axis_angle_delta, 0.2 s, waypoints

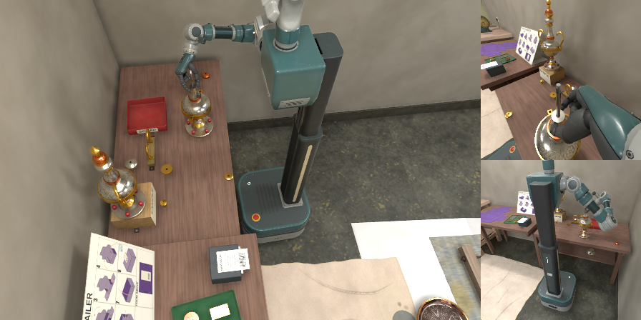R 367 -222 1009, -26 50 -83, 89 46 0, 16, tips 16 25 125, 16 68 125, 6 45 63, -10 43 56, -22 42 50. Base. Camera 345 866 2165, -9 -51 -86, -99 17 0

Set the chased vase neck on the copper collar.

position: 0.0 0.0 0.0; rotation: -0.10 0.99 -0.07 0.1; gripper: 2.6; thumb: -0.1 -0.8 -0.1; index: 0.0 0.8 0.0; middle: 0.0 -0.1 0.6; ring: 0.0 -0.1 0.3; little: 0.0 -0.1 0.3
base: 0.0 0.0 0.0
